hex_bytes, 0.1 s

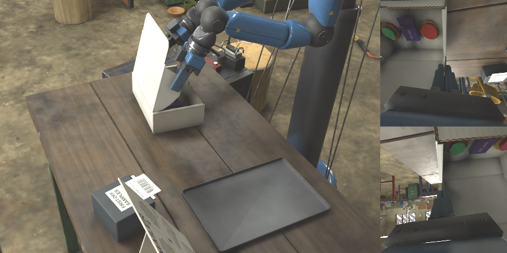R -95 761 1376, -76 53 -38, 47 4 -88, 2. L -22 740 1139, -46 88 -12, 17 -4 -98, 6. Base. Camera 904, 2 62 79, 100 -3 0

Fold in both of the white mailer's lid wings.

8198397FE8AD7C78A2FFF8197D78097CA7C973AFFF800800800
